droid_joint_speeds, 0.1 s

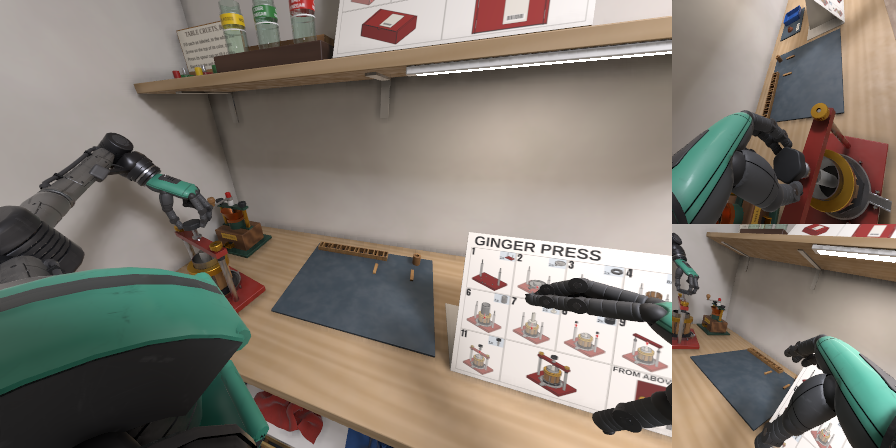R joints 65 65 -61 131 106 -29 -3, 376 1 271, -4 64 -77, 49 68 54, 96, tips 15 -12 123, 21 106 124, 4 106 125, -13 107 122, -28 104 102. L joints 88 110 -69 51 120 -101 -83, 181 728 259, 0 0 -100, -85 53 0, 42, tips 15 -17 125, 24 -74 125, 6 -74 125, -10 -43 56, -22 -42 51. Torso joints 295. Base. Head 46 26. Camera 99 67 527, 59 64 -48, 71 -70 -5

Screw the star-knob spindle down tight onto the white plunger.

[0.00, -0.02, 0.00, -0.03, 0.01, -0.01, -0.02, 0.00, 0.000, 0.000, 0.000, 0.000, 0.000, 0.000, 0.000, 0.000, 0.000, 0.000, 0.000, 0.000, 0.000, 0.000, 0.000, 0.04, 0.74, -0.23, 1.17, -0.11, 1.23, 1.71, 0.52, -0.004, 0.031, 0.001, 0.001, -0.021, 0.001, 0.000, -0.022, 0.000, 0.000, 0.000, 0.000, 0.000, 0.000, 0.000, 0.000, 0.000, 0.000, 0.00, 0.00, 0.00]
